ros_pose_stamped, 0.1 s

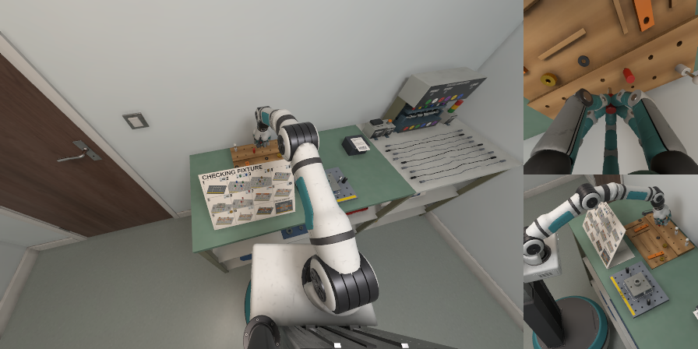R 805 195 103, 23 6 -97, 88 41 24, 10, tips 0 -13 145, 12 -4 144, 8 10 145, -7 11 145, -12 -4 145. Base. Camera 17 189 860, 59 0 -81, 0 -100 0
pose: {position: {x: 0.8054, y: 0.1949, z: 0.1031}, orientation: {x: 0.537, y: 0.835, z: 0.090, w: 0.082}}
gripper: {position: 0.0099}
thumb: {thumb_x: 0.0000, thumb_y: -0.0131, thumb_z: 0.1452}
index: {index_x: 0.0124, index_y: -0.0039, index_z: 0.1444}
middle: {middle_x: 0.0076, middle_y: 0.0103, middle_z: 0.1448}
ring: {ring_x: -0.0073, ring_y: 0.0108, ring_z: 0.1449}
little: {little_x: -0.0121, little_y: -0.0040, little_z: 0.1448}
base: {forward: 0.0000, left: 0.0000, turn_left: 0.000}

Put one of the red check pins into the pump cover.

pose: {position: {x: 0.7771, y: 0.1502, z: 0.1058}, orientation: {x: 0.637, y: 0.764, z: 0.072, w: 0.066}}
gripper: {position: 0.0068}
thumb: {thumb_x: 0.0000, thumb_y: 0.0069, thumb_z: 0.1322}
index: {index_x: -0.0126, index_y: 0.0041, index_z: 0.1254}
middle: {middle_x: -0.0094, middle_y: -0.0117, middle_z: 0.1248}
ring: {ring_x: 0.0087, ring_y: -0.0122, ring_z: 0.1249}
little: {little_x: 0.0139, little_y: 0.0040, little_z: 0.1248}
base: {forward: -0.0001, left: 0.0000, turn_left: 0.000}
